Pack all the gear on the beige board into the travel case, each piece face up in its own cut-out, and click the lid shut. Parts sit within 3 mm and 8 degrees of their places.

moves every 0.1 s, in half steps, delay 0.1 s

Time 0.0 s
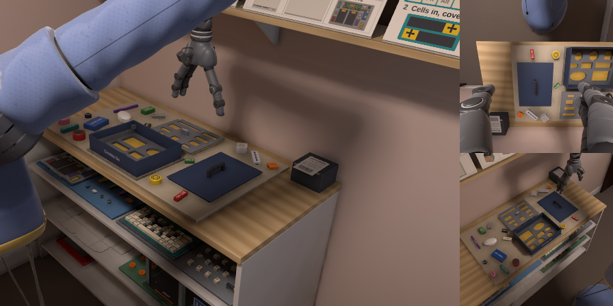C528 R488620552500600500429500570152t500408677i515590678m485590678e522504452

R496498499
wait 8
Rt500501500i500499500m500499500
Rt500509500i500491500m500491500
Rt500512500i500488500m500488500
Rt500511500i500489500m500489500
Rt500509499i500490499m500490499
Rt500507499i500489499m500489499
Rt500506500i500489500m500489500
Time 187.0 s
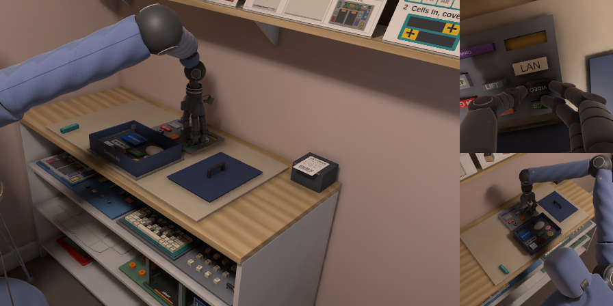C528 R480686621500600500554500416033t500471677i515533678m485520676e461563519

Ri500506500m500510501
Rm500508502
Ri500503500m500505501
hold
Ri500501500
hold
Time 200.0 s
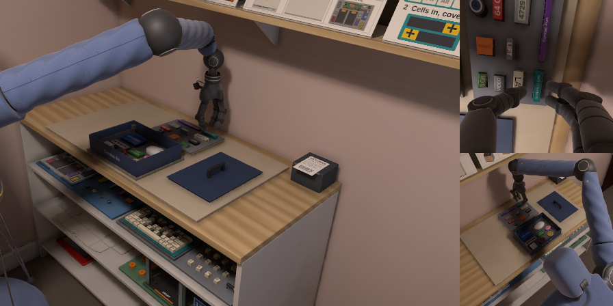C528 R495679638500600501561500579038t500469677i515529678m485530678e460569536

R473496467514440514500e516500448
R471496463513434518500e511496455
R469498463511430520500e504494474
R467500465507430523500
R469498465505428523500
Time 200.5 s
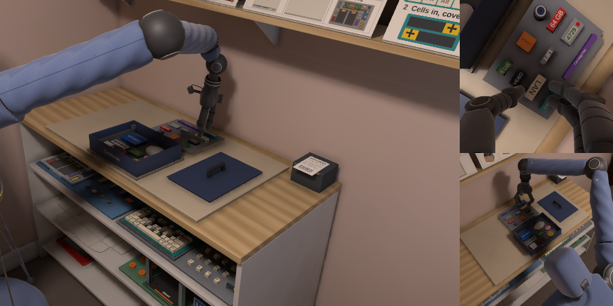C528 R489679630484598506512495599043t500467677i515532678m485532678e462567523

R469498467502428525500
R467498467498428524500e465474580
R466500469494428523500e447464609
R466498469491430521500
R470498471489436519500e436482628
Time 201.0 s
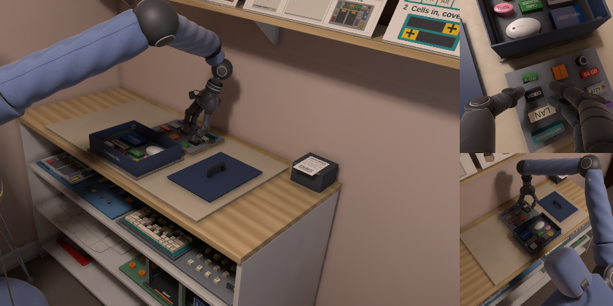C528 R480680620464593490450490586043t500466677i515532678m485532678e456560536

R473498476490444515500e454512614
R480498483492460511500e472528587
R484500487493474507500e482528566
R489498492493486503500e485520546
R492498499
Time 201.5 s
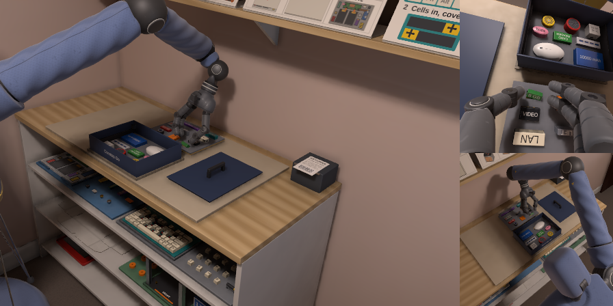C528 R475680614462587469420486559043t500466677i515532678m485532678e447560555

hold
hold
hold
hold
hold
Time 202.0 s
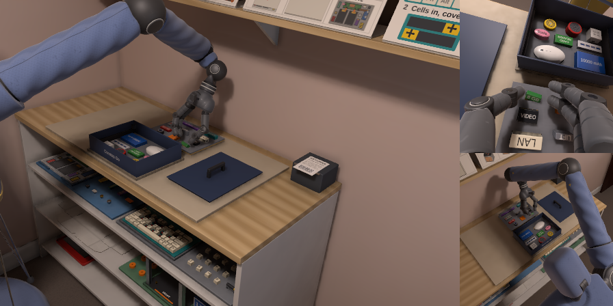C528 R474680614462586466419487557043t500466677i515532678m485532678e446560558

R496498499t500502500i500499500m500499500
R496504497500502500500t500505499i500496500m500497500
R498508498t500502500i500499500m500499500e504510503
R498510500502502500500t500505499i500496499m500496499e503510505
R496508499t500499500i500501500m500500501e503510507
R496508499m500500501e503512507
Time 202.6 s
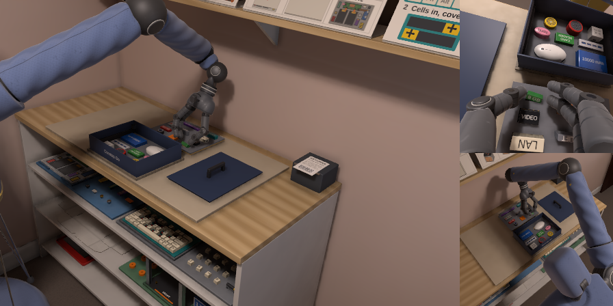C528 R474682614462586467419487558038t500470676i515530678m485530678e446561558

R496508499i500501501m500501501
R496508499
R498506500
R498504500
R496502499
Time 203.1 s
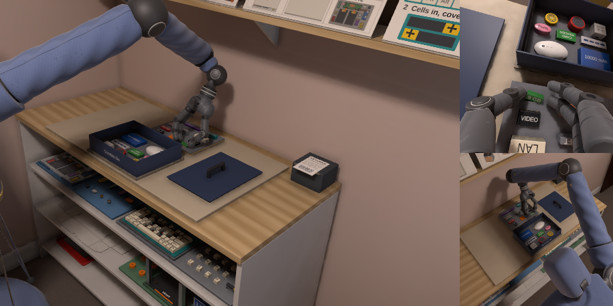C528 R474684614462586467420486558039t500469676i515530678m485530679e447562557

R496502499
hold
R496496499t500499501
hold
R498498500
R498498500
hold
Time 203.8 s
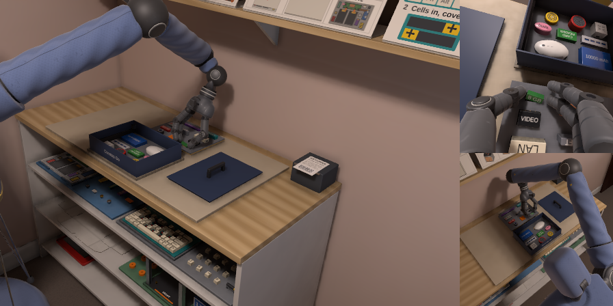C528 R474685614462586467420486558039t500469677i515530678m485530679e448563557

Rt500499500
Rt500503500i500496500m500496500
Rt500505500i500494500m500494500
Rt500505500m500494500
Rt500505500i500494500m500494500
Rt500502499i500499499m500497499
Rt500505498i500497499m500495498
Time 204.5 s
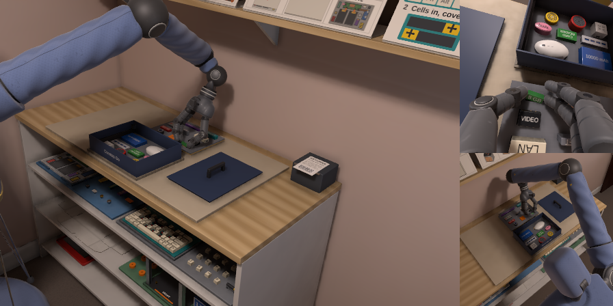C528 R474685614462586467420486558030t500473677i515524678m485526679e448563557

Rt500506498
Rt500505499
Rt500503500
Rt500502500
hold
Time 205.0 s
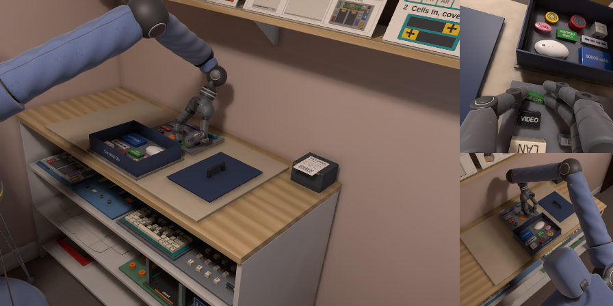C528 R474685614462586467420486558028t500474676i515522678m485526679e448563557

hold
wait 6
R498496500
R498494500
R496492499502500498500
R494490499505498495500e502488484
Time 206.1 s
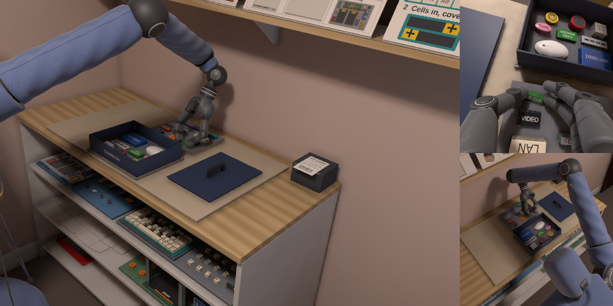C528 R474685614462586467420486558028t500473677i515522677m485526678e448562557

R494490497507496491500
R495492495512496488500
R495494495517496484500
R495494495517494484500
R494494497517492482500
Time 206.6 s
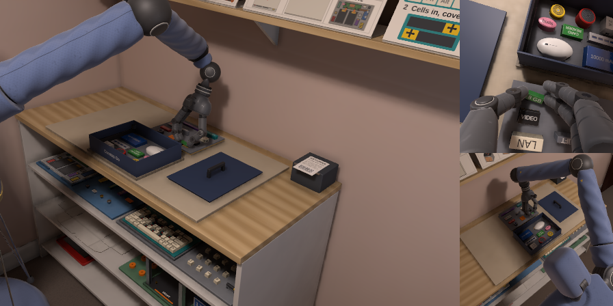C528 R474684613472592474416489554028t500473677i515522677m485526678e451558543

R494496499519494483500t500503499i500501500m500496499
R494498497519494483500
R495498495517494484500t500504499i500500499e522506435
R492496497517494484500i500499500m500495499
R494496497516496486500e523520441
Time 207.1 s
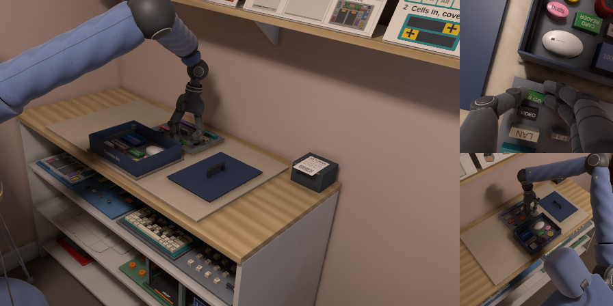C528 R473684612488598487412495547028t500474677i515522677m485526678e456555526

R494496499514496488500t500503499i500500501m500496499e524526451
R496500497509496491500e520526463
R496498499507496493500
hold
hold
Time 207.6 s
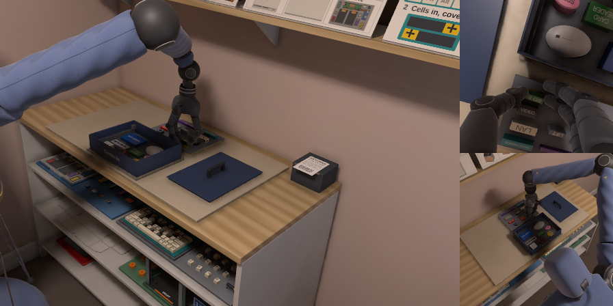C528 R473684612497600496410499543028t500474677i515522678m485526679e460559514

R498498500
hold
hold
hold
R496496499500500498500
R496498499
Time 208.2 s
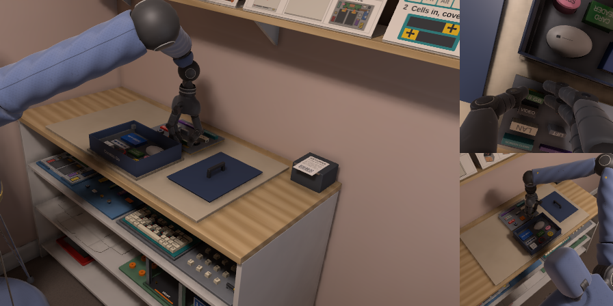C528 R473684612497600497410499543028t500474677i515522678m485526679e460559513

R498500502503500496500
R498502502
R498502500501500496500
R498502500
hold
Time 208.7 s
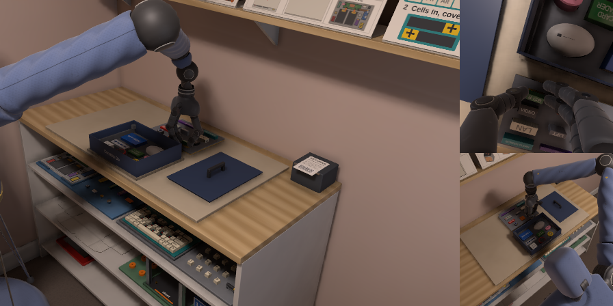C528 R473685612499600498410500543028t500474677i515522678m485526679e460559512

R496500499
R496500499
hold
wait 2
Rt500501500m500498500
Rt500500501m500499500
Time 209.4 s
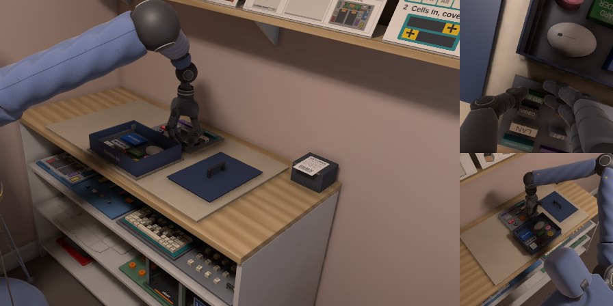C528 R473686612500600498410501543028t500474677i515522678m485526679e460559512

Rt500498500i500502500m500502500
Rt500497500i500503500m500503500
Rt500496499i500505500m500504500
Rt500496500i500507500
Rm500501499
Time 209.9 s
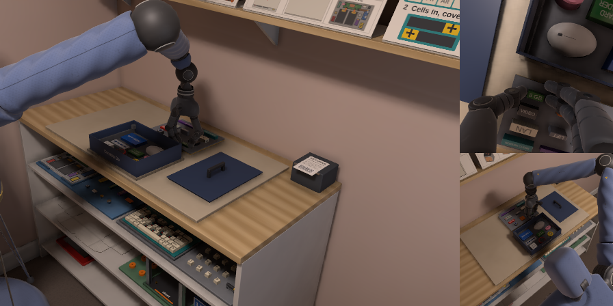C528 R473686612500600498410501543035t500470677i515525678m485530679e460559512

Rt500499500
hold
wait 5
R498492502
R498486502500496500500
R496478510502488500500
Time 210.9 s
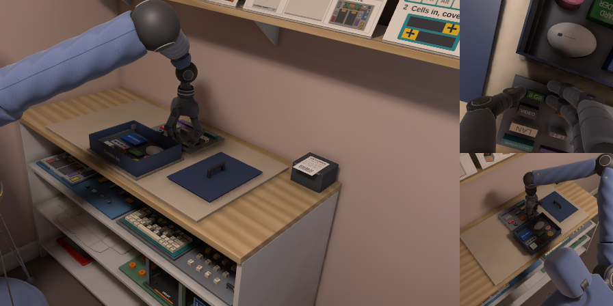C528 R473685612500600498410501543039t500468677i515530678m485530678e460559512

R497476520502476500500
R495478532502458502500
R496482542502444502500e494502538
R496486550502434502500e499514544
R494492554502428502500
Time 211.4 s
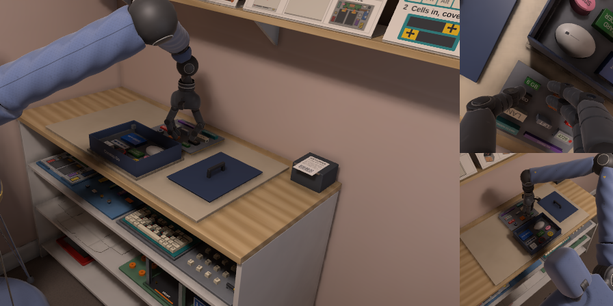C528 R473681618499600499401499515039t500468677i515530678m485530678e458557517

R493494556502426502500
R493494556502426502500e487504559
R494492554502428502500e491514557
R494496550500432502500e487510559
R496498542500444502500e484500554
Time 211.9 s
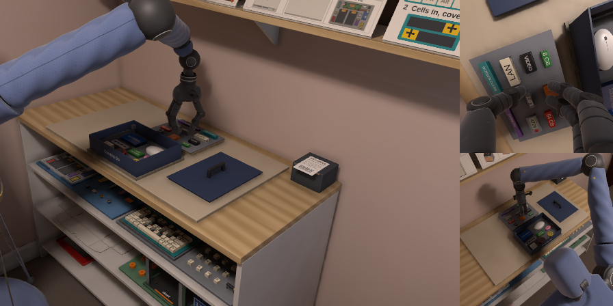C528 R472679633497600498413496451039t500468677i515530678m485530678e455557531

R495498534500458500500
R495498517502476500500
R497498508502488500500
hold
hold
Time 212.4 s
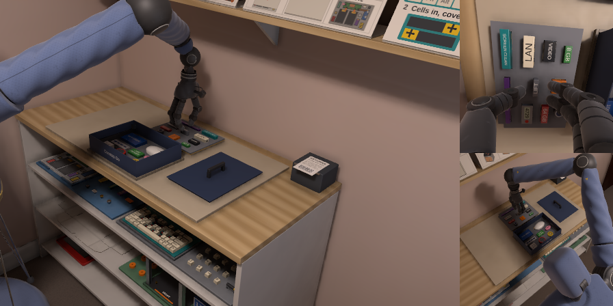C528 R472680640496600496434495425039t500468677i515530678m485530678e452556540

hold
R496500501t500505500i500496500m500496500
R496506501498500498500t500506500i500495500m500495500
R498512500t500506500i500495500
R498514500t500506500i500495500m500495500
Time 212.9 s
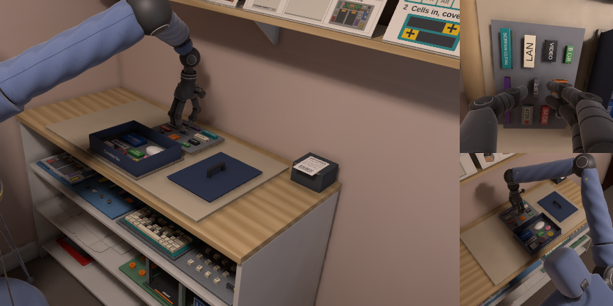C528 R472681640497600496434495425031t500473677i515527678m485527678e452557540

R498516500t500506500i500495500m500495500
R498516502t500506500i500495500m500495500
R498512502t500506500i500495500m500495500
R498506500t500506500i500495500m500495500
R496502499t500506500i500495500m500495500
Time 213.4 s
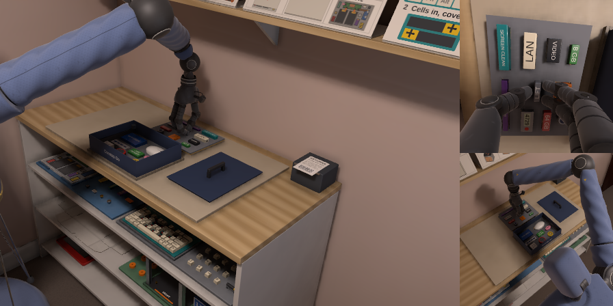C528 R472685640497600496434495425016t500481677i515520678m485520678e453559541

Rt500506500i500495500m500495500
Rt500501500i500495500m500495500
Rt500502499i500499500m500499500
Rt500510495i500494497m500494497
Rt500519492i500488495m500488495
Rt500524489i500483493m500484493
R498496500t500522489
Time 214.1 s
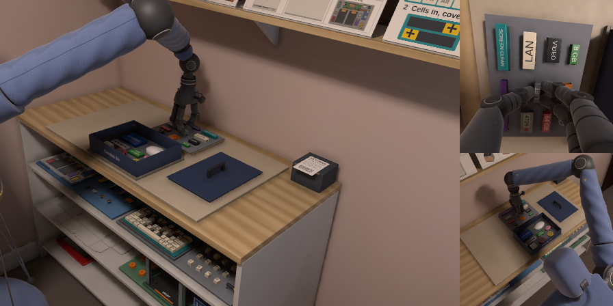C528 R472686640497600496434495425006t500487677i515516678m485516678e453560541

R498494500i500483493m500484493
R498484500500500498500
R496472499503500496500
R496454499509500491500
R494444497516500486500
R494438497519500485500e501468441
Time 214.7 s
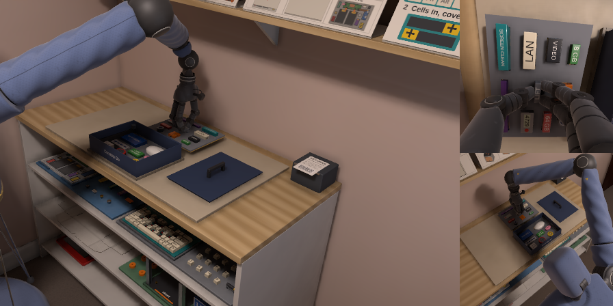C528 R472681640500600499434499425006t500487676i515516678m485516678e453557538

R493438495517500484500e496468445
R484440487512500490500e495470451
R474444474507500495500e495474453
R456452457e496474447
R442464441e497478441
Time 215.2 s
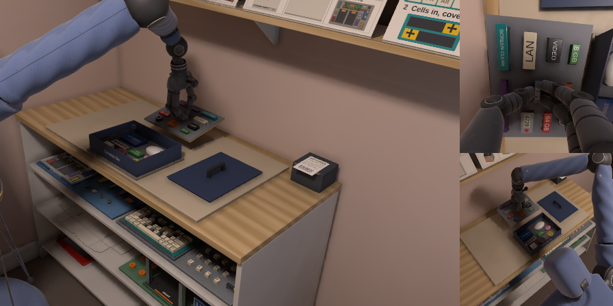C528 R469667637511599511435516426006t500487676i515516678m485516678e452548523

R432478429e500484437
R427490424e502490438
R425498422495500505500e503494444
R425500424491500509500e503496456
R427506424486500512500e503500468
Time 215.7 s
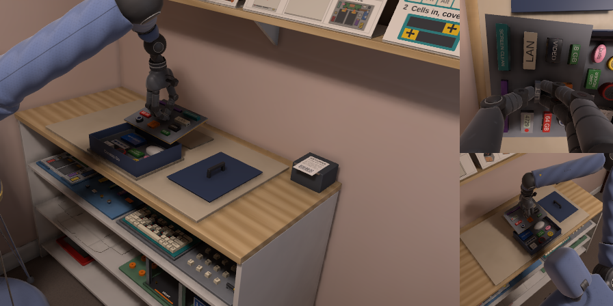C528 R452662619511599511435516426006t500487676i515516678m485516678e451542506

R429512424483500516500e502502476
R434514431481500515500
R442514441484500514500
R458514459488500510500
R472512473493500507500
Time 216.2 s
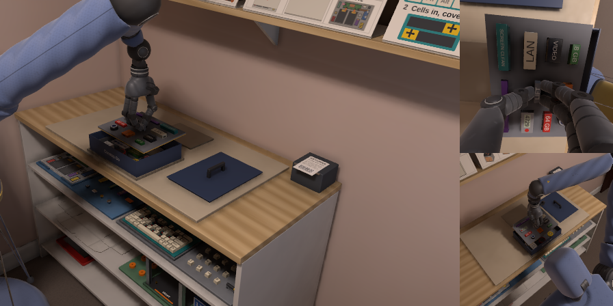C528 R435666600500600500434500425006t500487676i515516678m485516678e451542499

R486506488495500503500
hold
R498498502
hold
hold
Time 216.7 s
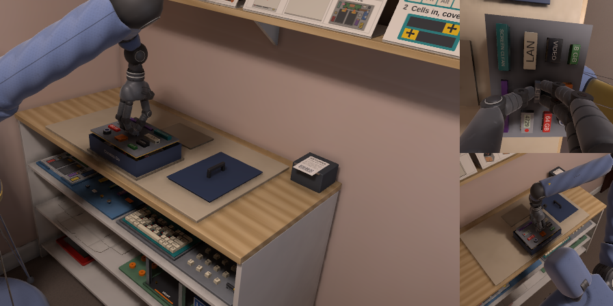C528 R431668597497600496434495425006t500487676i515516678m485516678e452544499

hold
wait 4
R498500502498500502500
R498504502
R500506502498500502500
R500506502
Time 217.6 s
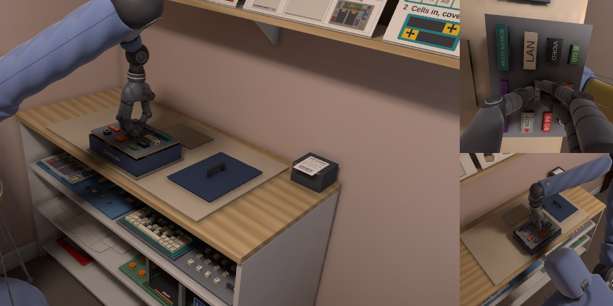C528 R431670597496600495434493425006t500487676i515516678m485516678e453544500

R498506502
R496508501
R496506499
R498504500
R498500500
